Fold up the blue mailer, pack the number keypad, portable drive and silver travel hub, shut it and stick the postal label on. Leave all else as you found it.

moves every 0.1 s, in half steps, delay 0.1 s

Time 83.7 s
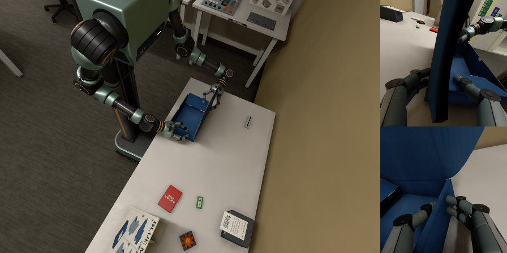C560 R526726367590544502492521403012t500483645i512511644m488512644e408666394 L559721418449540423414478546043t500527645i512469646m488463646e517671484

hold
R502524499506496515500
R502524499512496528500
R502526499514498536500
R502528499515498538500
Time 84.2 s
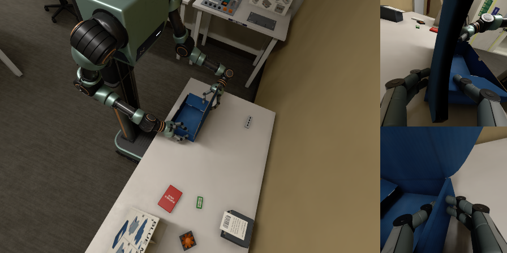C560 R526726367586551505491524403012t500483645i512511644m488512644e409667394 L559721418449540423414478546043t500526645i512469646m488463646e517671484

R502528499517498537500
R502530499516498535500
R500530500510498524500
hold
hold
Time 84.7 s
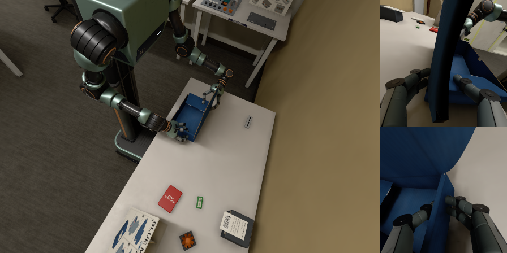C560 R526727366571570511483532407011t500482645i512510643m488511644e414670392 L559721418449540423414478546043t500526645i512469646m488463646e517671484

R496526498
R495526496
R493524492
R491522489
R492522486
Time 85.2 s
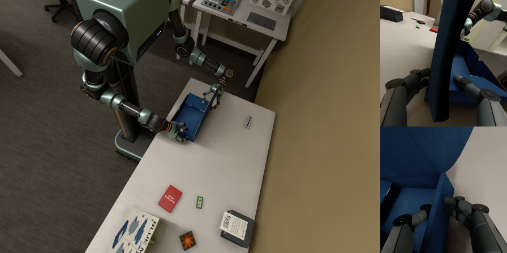C560 R526727366570570512483533407010t500481645i512508643m488509643e414670390 L559721418449540423414478546043t500527645i512469646m488463646e517672484

R491520484t500525489i500492497
hold
Rm500493497
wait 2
Rt500522491i500497499m500497499
Rt500520493i500499500m500499500
R494522490500496512500t500518493i500501500m500500501
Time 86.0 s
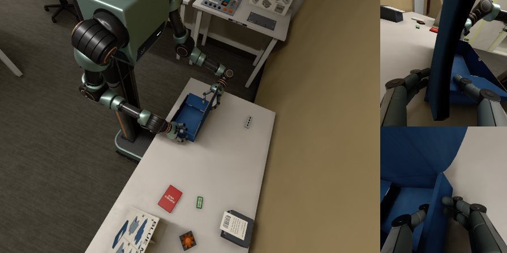C560 R525727365570571513483534407010t500479646i512505642m488506643e414671388 L559721418449540423414478546043t500527645i512469646m488463646e517672484

R495524491504496519500t500517494i500502501m500501501
R496526493505498520500t500516494i500503501m500502500
R496526493505498520500t500515495m500502500
R496522493504498514500i500502501
Rt500515496i500502501m500501501
